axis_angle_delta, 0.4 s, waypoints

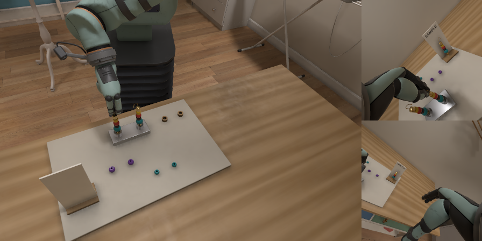R 435 -318 1134, 0 0 -100, 100 0 0, 81, tips 13 -10 103, 18 89 104, 3 90 105. L 491 -52 974, 0 0 -100, -91 -42 0, 0, tips 13 -37 104, 20 -42 105, 5 -43 105. Camera 895 31 1401, -63 14 -76, 13 99 8

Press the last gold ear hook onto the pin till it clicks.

left position: 0.0 -0.1 -0.6; thumb: 0.0 -0.5 -0.1; index: 0.0 0.2 -0.1; middle: 0.0 0.2 -0.1
